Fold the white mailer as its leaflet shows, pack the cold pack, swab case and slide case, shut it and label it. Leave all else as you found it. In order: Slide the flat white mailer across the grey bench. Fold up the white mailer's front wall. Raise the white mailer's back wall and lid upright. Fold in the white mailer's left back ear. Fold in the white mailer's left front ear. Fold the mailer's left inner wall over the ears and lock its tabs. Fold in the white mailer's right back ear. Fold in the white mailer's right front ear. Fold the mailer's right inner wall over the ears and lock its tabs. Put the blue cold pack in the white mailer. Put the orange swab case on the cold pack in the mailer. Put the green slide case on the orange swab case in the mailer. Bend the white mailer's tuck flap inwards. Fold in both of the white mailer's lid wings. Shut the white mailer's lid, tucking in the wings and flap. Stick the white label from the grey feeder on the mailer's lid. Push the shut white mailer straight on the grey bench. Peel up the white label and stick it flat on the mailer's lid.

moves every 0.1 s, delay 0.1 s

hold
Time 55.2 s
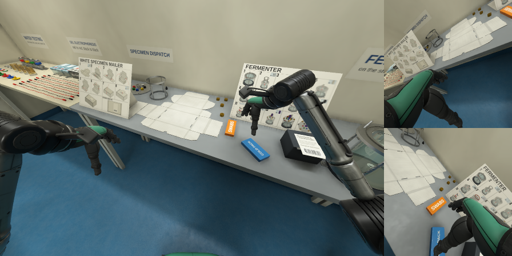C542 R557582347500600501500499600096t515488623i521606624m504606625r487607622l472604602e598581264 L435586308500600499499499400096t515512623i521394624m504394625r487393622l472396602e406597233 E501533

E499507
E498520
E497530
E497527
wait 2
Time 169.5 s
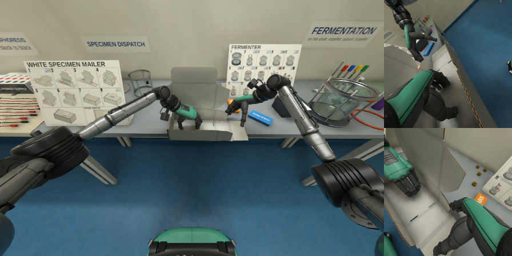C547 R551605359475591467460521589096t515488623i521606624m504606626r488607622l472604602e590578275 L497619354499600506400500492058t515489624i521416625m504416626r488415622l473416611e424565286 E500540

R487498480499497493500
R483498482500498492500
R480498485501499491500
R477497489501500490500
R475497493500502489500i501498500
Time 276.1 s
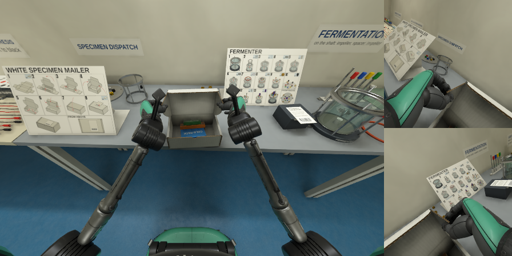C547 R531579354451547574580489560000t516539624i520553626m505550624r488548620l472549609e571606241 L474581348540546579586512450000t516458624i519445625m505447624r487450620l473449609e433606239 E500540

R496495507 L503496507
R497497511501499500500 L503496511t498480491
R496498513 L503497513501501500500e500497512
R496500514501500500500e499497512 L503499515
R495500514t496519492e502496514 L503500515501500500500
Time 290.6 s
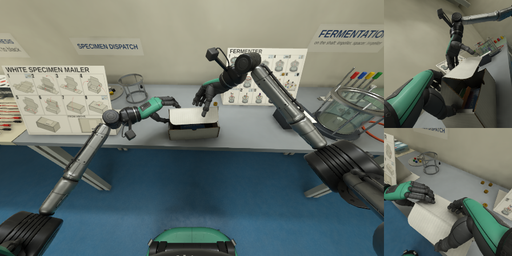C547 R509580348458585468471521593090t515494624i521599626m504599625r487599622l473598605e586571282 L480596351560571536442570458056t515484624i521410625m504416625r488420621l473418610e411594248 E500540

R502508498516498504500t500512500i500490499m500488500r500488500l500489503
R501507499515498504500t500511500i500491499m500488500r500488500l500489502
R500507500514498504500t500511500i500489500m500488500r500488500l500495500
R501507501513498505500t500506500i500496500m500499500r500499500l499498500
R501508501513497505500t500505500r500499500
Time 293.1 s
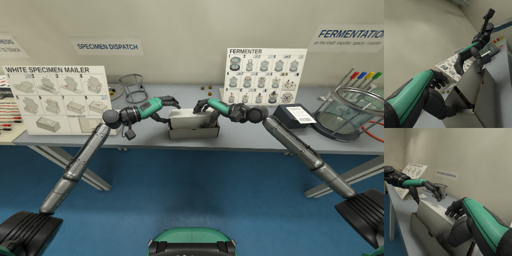C547 R509592347438578510454453576047t517516625i522576625m504579625r487580622l472573609e600585259 L480596351560572536442570458058t515485624i521412625m504412625r488411621l473409609e411594249 E500540

Lt500524498
Rt498504500 L501508500t500525498
Ri500499500 L501508500t501527497
Rt498505500 Lt501527497
R499502500498500499500t498504499l500501500 L499506500t501527496
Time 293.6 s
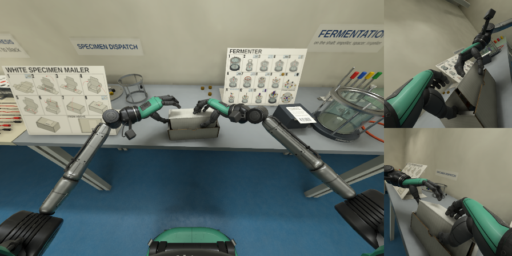C547 R509593347438578510455454576047t517515625i521576625m504580625r487580622l472573609e600585259 L481595351560571536442570458062t514488625i521412625m504411625r488411621l473409609e411594249 E500540

R498502498494503497500t498500499i500503500m500499500r500502500l500504501 L495500500t502527496
R498503496491506496500t498493500i500509500m500505500r500506500l500510501 L488494500t502527495
R498503494491507496500t499490500i500512500m500507500r500507500l500515500 L480491500t501524495
R499504493492506496500m500506500r500506500 L475486500t499500499
R500505493493505497500m500504500r500503500 L472481499t499486503
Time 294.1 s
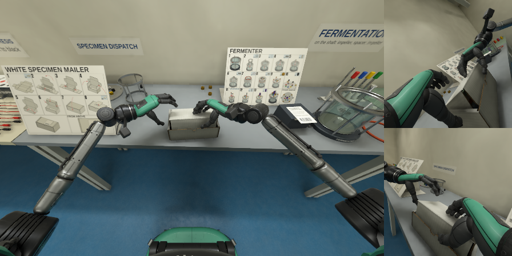C548 R509593345442581507459463583059t515510625i521584626m504585625r487586622l472584610e600584258 L476592351560572536442569457087t516513621i521411625m504411625r488411621l473409609e409593248 E500540

R500506494493504498500l500502500 L472480498499499502500t499483503
R500506494494504498500m499499500 L476482494495497506500t500489502
R500505495495503498500m499498500r500495500 L481485489491495509500t500494501
R500505495495501498500m499497500 L485488487489494510500
R500506497494501497500r499493500 L489490487489493511500
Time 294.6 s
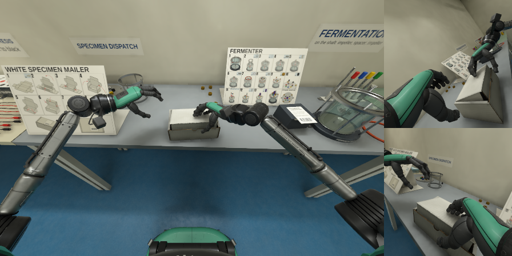C548 R509595342445584504464472589068t515506624i521588625m504590625r488593621l473589609e600585258 L463584349554577534440564452070t515497624i521411625m504411625r488411621l473409609e399585246 E500540

R499509498492500497500m500498500r499493500 L490492487489493512500
R499510499491500497500r499492500 L490493487488493511500
R500507499493500497500r500492500 L490493488489494510500
R500504499496500498500 L491493490491494509500
R500504499497500499500 L493495492493495507500
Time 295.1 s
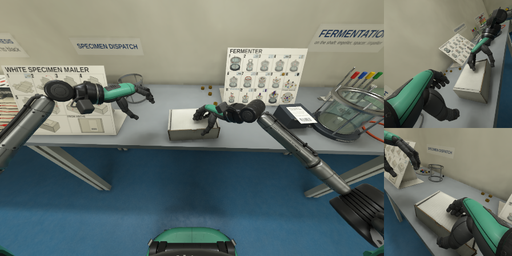C548 R509598341449586495464484592067t515506624i521588625m503588625r488589621l473589609e599584261 L456580341533592521437539433069t515495625i521411625m504411625r488411621l473409609e388573246 E500540

Rr499493501 L496497495495497505500
Rr498493501 L498498498
hold
Rr498492501 L500500500
hold
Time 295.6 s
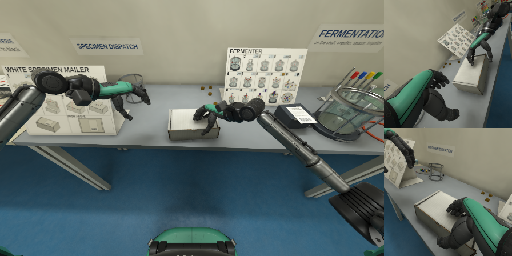C547 R509598341450587494464485592067t515506624i521588625m503588625r488589621l473589609e598584262 L453578338523596514438526426069t515495625i521411625m504411625r488411621l473409609e386569247 E500540

R500502498t500504500i500497500m501496500r499493500l500498500 Lt500497500i500504500m500504500r500504500l500505501
R501494494t500510500i500491500m501490500r499489500l500493500 Lt500496500i500505500m500505500r500505500l500506501
R505484492499501500500t500512500i500488500m500488500r499488500l500491499 Lt500496500i500505500m500505500r500505500l499505500
R514476492501503499500t500511500i500489500m500488500r500488500 Lt500496500i500505500m500505500r500505500l499504500
R525477492504506497500t500510500i500495500m500495500r500495500l499492499 Lt499496500i500505500m500505500r500505500l500504500
R539487494508509495500t500502500i500494500m500495500r500495500l499495500 Lt499496500i500505500m500505500r500505500l500505500
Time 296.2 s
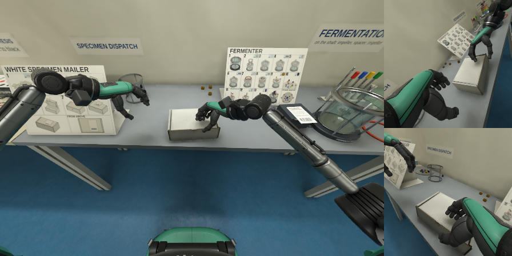C548 R512592338451587495465486593043t515517624i521576626m504575625r487576622l473579609e602582260 L453578338523596514438526426058t516491625i521418625m504417625r488417621l472416609e386569247 E500540

R549495497510512494500t500503500r500497500l500496500 Lt500496500i500505500m500505500r500505500l500504500
R553498499511513494500t500505499i500496499 Lt500496500i500505500m500505500r500505500l500504500
R552499499511513493500t499500500i500499500l500499500 Lt500496500i500505500m500504500r500505500l500504500
R552500499511514493500t500503500i500498500m500499500 Lt500495500i500505500m500504500r500505500l500504500
R552499499511514493500t500499500i501500500m500500499 Lt500495500i500505500m500504500r500505500l500504500
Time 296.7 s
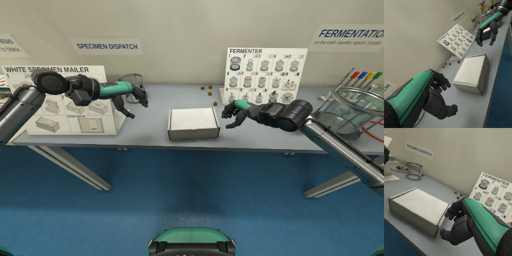C548 R538588337462590521484471594031t515524624i521570625m504570625r487571622l473573609e617574244 L453578338523596514438526426044t515485625i521426625m504425625r488425621l473423609e386569247 E500540

R552499498511513493500m500501500 Lt500495500i500505500m500504500r500505500l500504500
R551500499511513493500t500499500i500501500m500501500 Lt500495500i500505500m500504500r500505500l500505500
R550500499511513493500 Lt500495500i500505500m500504500r500505500l500505500
R551500500511514493500 Lt500495500i500505500m500504500r500505500l500505500
R553501499511514493500 Lt500494500i500505500m500504500r500505500l500505500
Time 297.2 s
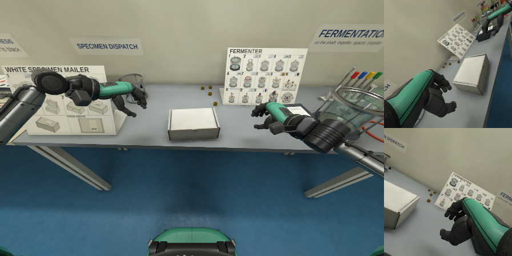C547 R566588338482586547502452588032t515523624i521570625m504570625r487571622l472573609e626563225 L453578338523596514438526426029t515477625i521434625m504432625r488433621l473431609e386569247 E500540

R553501499511515493500 Lt500494500i500505500m500504500r500505500l500505500
R554501499511515493500e479528472 Lt500494500i500505500m500504500r500505500l500505500
R553501500511514493500e477527477 Lt500495500i500505500m500504500r500505500l500505500
R552502500511514493500e474529482 Lt500494500i500505500m500504500r500505500l500506500
R551502500511514493500e471531488 Lt500494500i500505500m500504500r500505500l500506500
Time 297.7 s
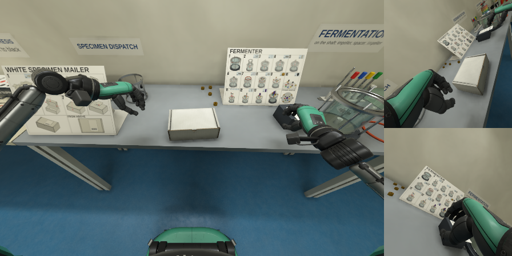C547 R593587339504576565515436575032t515523624i521570625m504570625r487571622l472573609e617576209 L453578338523596514438526426015t515469625i521441625m504437625r488441622l473438609e386569247 E500540

R548502500511513493500e470531494 Lt500494500i500506500m500505500r500505500l500506500
R542500500510512494500e471528500 Lt500494500i500505500m500505500r500505500l500505500
R532501500507509496500 Lt500494499m500505500r500503500
R521500501505506497500 Lm500505500
R510500500 Li500503499m499500500
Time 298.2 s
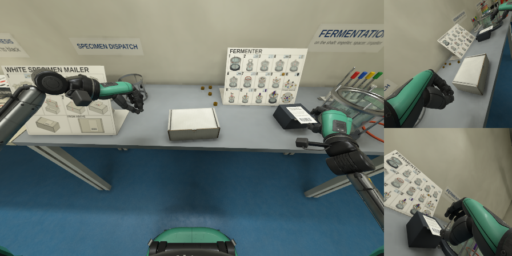C547 R620587340529560574522420556032t515523624i521570625m504570625r487571622l472573609e603590206 L453578338523596514438526426000t515460625i521448626m504445625r488449622l473447610e386569247 E500540

R503500500 Lt501488496i500507497m500501499
Lt500494499i500504499m500499500
hold
hold
hold
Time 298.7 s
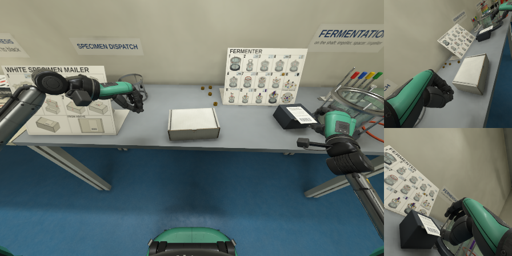C547 R623587340532558575523418553032t515523624i521570625m504570625r487571622l472573609e600592207 L453578338523596514438526426000t515457624i521448626m504447625r488449622l473447609e386569247 E500540

R499499499
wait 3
Li500503499
Lt501496499
hold
Lt501496498
Lm500501500
hold
hold
R501506500
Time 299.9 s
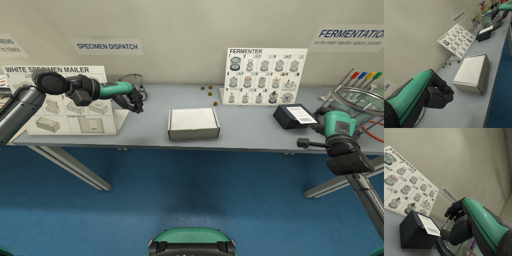C547 R623587340532558575523418553032t515523624i521570625m504570625r487571622l472573609e600592206 L453578338523596514438526426000t515458624i522449626m504447625r488449622l473447609e386569247 E500540

R502515500
R504521503
R506523505
R506518509
R506510512 Lt500496498
